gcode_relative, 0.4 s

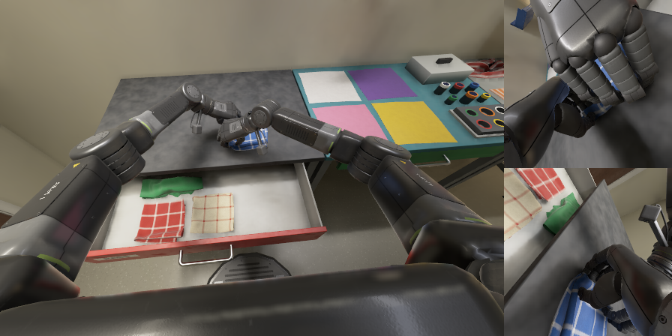R 548 28 857, 36 5 -93, -3 100 4, 22, tips 14 28 124, 21 65 125, 4 65 125, -13 65 122, -27 67 110. L 647 29 856, 33 -10 -94, 1 100 -10, 8, tips 16 -41 120, 21 -63 123, 4 -65 124, -12 -65 122, -28 -66 110. Base. Head -5 56. Camera 71 -6 1412, 54 -5 -84, -9 -100 0

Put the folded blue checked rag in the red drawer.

T1 G91 G1 X-0.2 Y-2.3 Z0.0 A0.0 B0.0 C0.0 S12.9
T1 M100 (thumb) 0.1 3.1 0.0
T1 M100 (index) 0.0 -4.0 0.1
T1 M100 (middle) 0.0 -4.5 0.1
T1 M100 (ring) 0.0 -4.2 0.0
T1 M100 (little) 0.0 -4.1 0.0
T2 G91 G1 X0.4 Y-2.1 Z0.2 A0.0 B0.0 C0.0 S0.0
T2 M100 (thumb) -0.2 -2.9 -0.1
T2 M100 (index) 0.0 4.6 -0.1
T2 M100 (middle) 0.0 4.4 0.0
T2 M100 (ring) 0.0 2.7 0.0
T2 M100 (little) 0.5 4.3 0.0
